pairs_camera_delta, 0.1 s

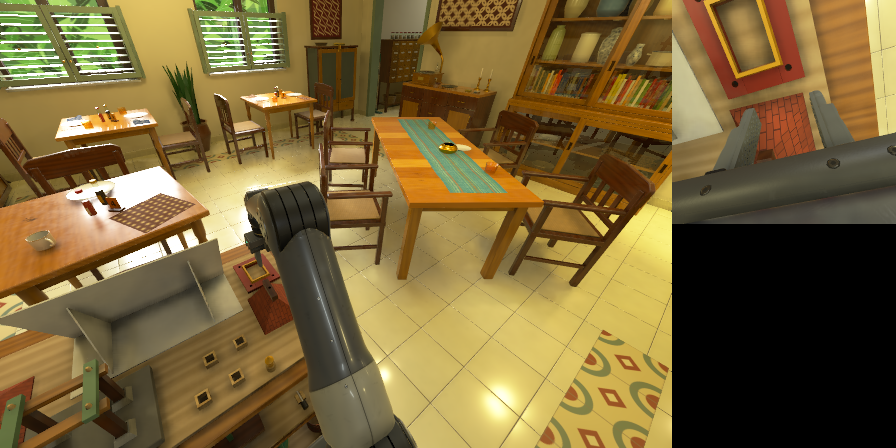R -217 112 853, -6 76 65, 81 -34 48, 50. Base. Camera 719, 0 -81 -59

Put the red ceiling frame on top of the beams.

position x=-20 y=-3 z=+44 rotation rx=-2.8 ry=+1.0 rz=-1.4 | base forward=+0 left=+0 turn_left=+0.0
